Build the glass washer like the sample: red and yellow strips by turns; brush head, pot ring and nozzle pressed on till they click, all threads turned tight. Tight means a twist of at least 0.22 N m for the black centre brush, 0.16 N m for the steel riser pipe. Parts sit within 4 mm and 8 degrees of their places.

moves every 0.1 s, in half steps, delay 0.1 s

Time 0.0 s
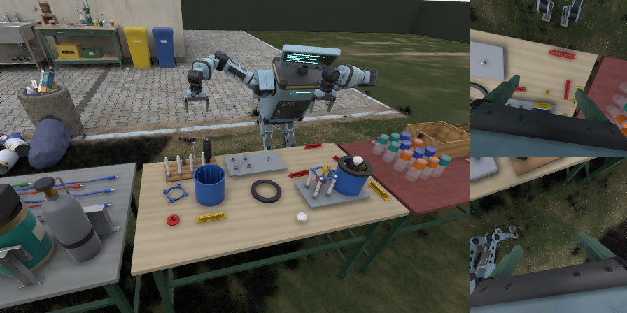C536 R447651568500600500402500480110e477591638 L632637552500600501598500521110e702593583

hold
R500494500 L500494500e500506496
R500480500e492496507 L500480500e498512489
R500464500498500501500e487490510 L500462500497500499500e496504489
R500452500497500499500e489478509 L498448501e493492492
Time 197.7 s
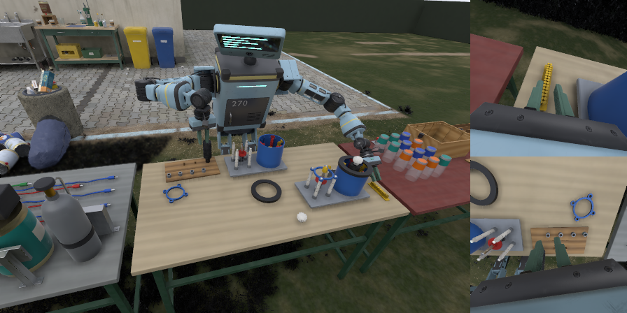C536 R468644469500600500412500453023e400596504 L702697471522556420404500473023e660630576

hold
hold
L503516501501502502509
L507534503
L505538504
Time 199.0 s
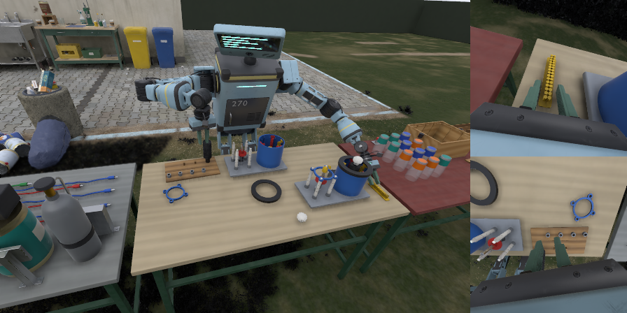C536 R468644469500600500412500453023e400596504 L702705472520557420403499475032e656639575

hold
hold
hold
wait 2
L500472500500500500504
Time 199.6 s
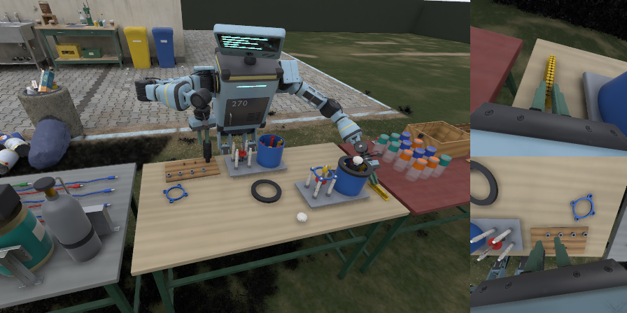C536 R468644469500600500412500453023e400596504 L702705472520557420403499475013e656639575

L499440498e529434513
L500412500e534408517
L498400504e530408522
L499390505e522416529
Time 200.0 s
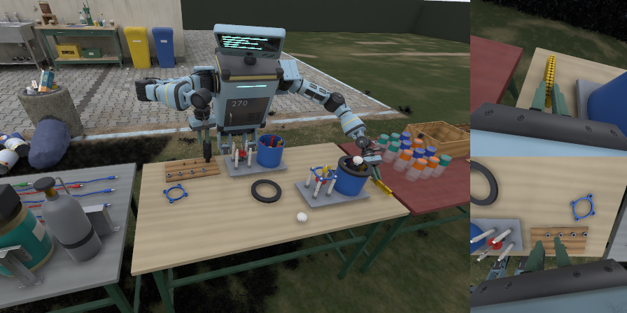C536 R468644469500600500412500453023e400596504 L702693471521557420403500475013e661627577

L498388504e515434533
L498384501
L498382501
L497378502501500502500
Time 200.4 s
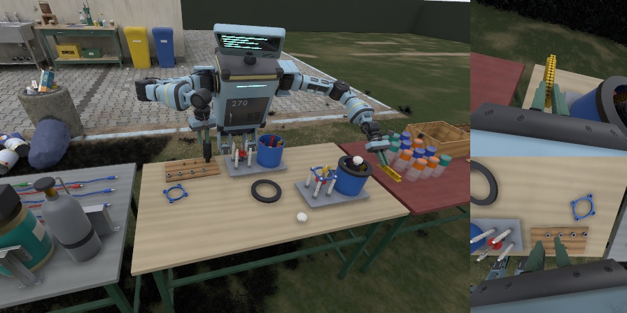C536 R468645469500600500412500453023e400596504 L702669472521557421403500475013e665612584

L490382503
L468394510508500505500
L443406518514498512500
L416432527520496518500
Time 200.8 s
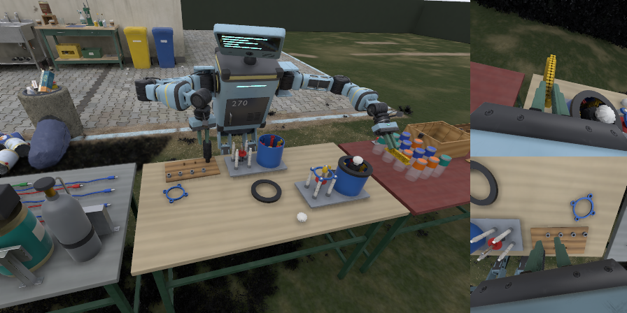C536 R468644469500600500412500453023e400595504 L699643473520560422403498474013e666605590

L396464532526496519500
L386488536529496520500
L381504539531496524500
L379510540531496524500e500488493
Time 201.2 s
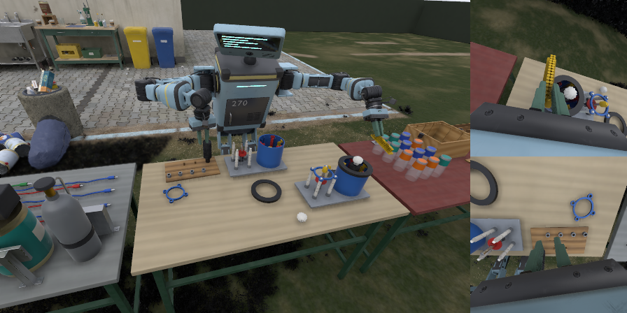C536 R468644469500600500412500453023e400596504 L678633480513575435405491470013e666602592

L378512538531494524500e499486479
L377510539532494523500e500488472
L377512539532494523500e498490466
L379510540532494523500e497488460
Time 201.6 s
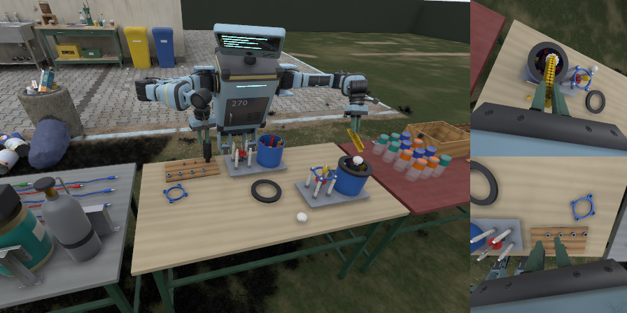C536 R468644469500600500412500453023e400596504 L652634489503589454409483462013e665600589

L378510541532494523500
L376510542533492520500
L378506541533492520500
L377506539533494520500
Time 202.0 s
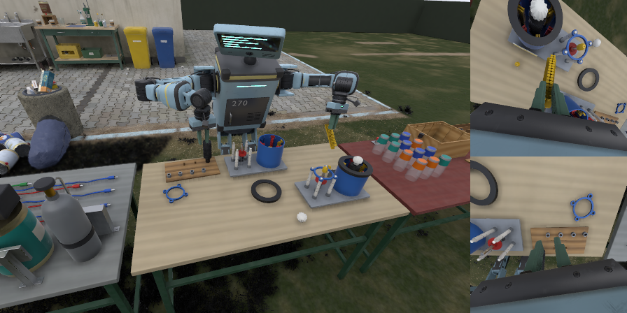C536 R468644469500600500412500453023e400596504 L626636499492597476414481452013e664597580

L378506538535494519500e484484435
L378506541535492519500
L378504541534492517500
L379504543535492516500
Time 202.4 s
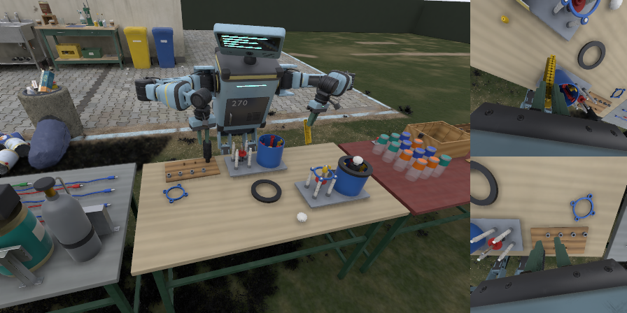C536 R468644469500600500412500453023e400595504 L600636508480598499420483442013e661594566

L382500541535492516500
L379502540534492517500e464496428
L379504540534492514500e458498427
L392508537532494514500e457508433
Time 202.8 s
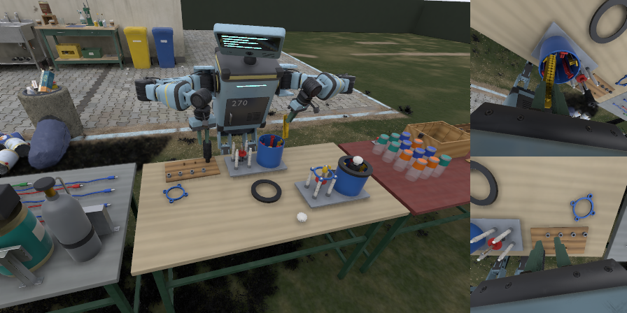C536 R468644469500600500412500453023e400595504 L574637517469592523425491434013e653593550

L406514531528494511500
L435522520520496509500
L461524512511498507500
L481518507
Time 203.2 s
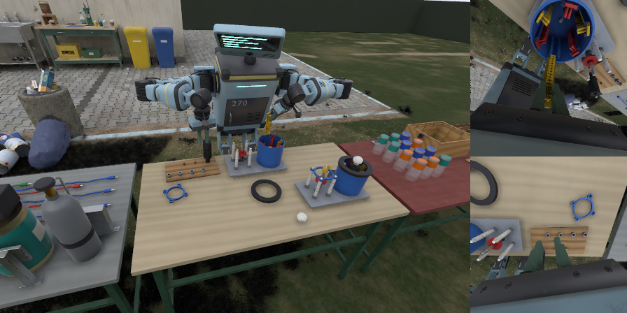C536 R468644469500600500412500453023e400596504 L554639524462584539428500430013e645596538

hold
L500500500500500500500
hold
hold
L499502498
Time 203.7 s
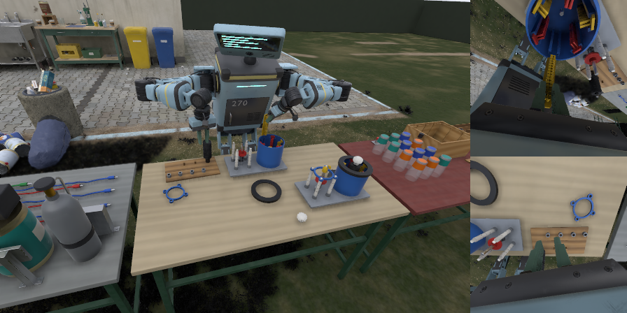C536 R468644469500600500412500453023e400595504 L552642525460582541429500430013e644598536

L499504494501500497500
L499506494500500496500
L498508497
L499510498
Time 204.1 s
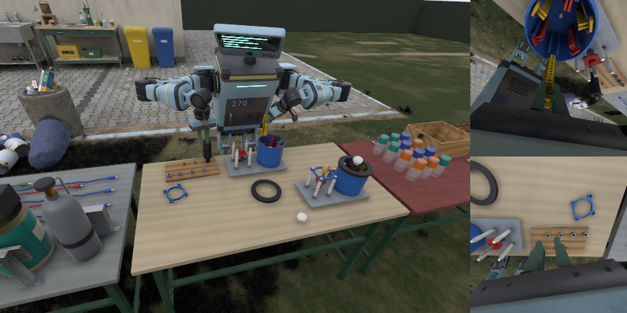C536 R468644469500600500412500453023e400595504 L552643524462583541429501430013e643598535

L500512500
L502512499
L502512499
L500510500
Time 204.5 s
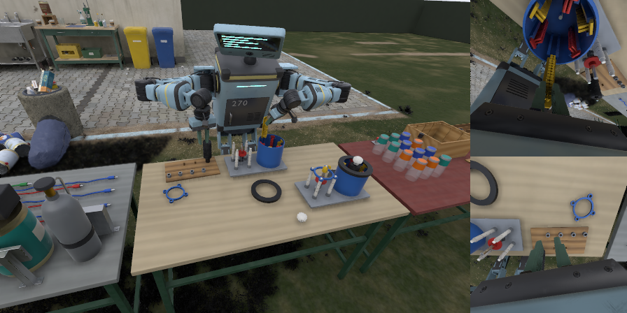C536 R468644469500600500412500453023e400595504 L552645524462583541429501430013e643599535

L500510500
L500510500
L500510500
L500508500
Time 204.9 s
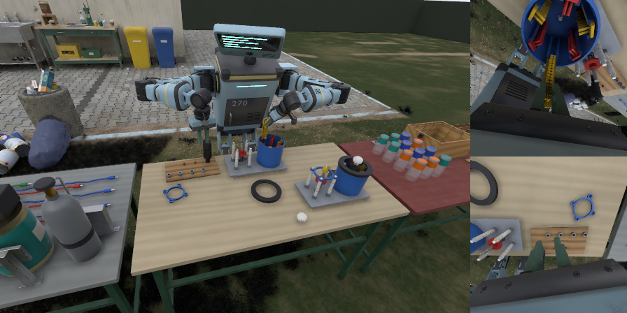C536 R468644469500600500412500453023e400595504 L552648524462583541429502430013e643600535

L500506500
L500502500
hold
hold
L500528500
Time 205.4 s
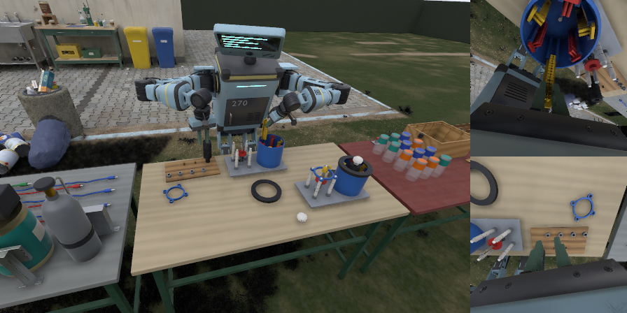C536 R468644469500600500412500453023e400595504 L552649524462583541429501430013e643601535

L500560500
L500582500
L501588497
L501582497
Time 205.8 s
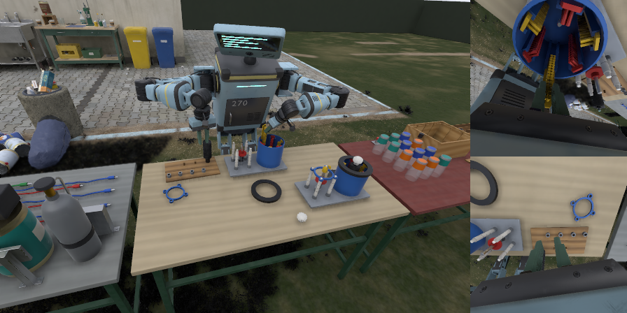C536 R468644469500600500412500453023e400595504 L552660524462583541429502430013e642607535

L500570500e495532499
L500550500e497518499
L500534500
L500516500
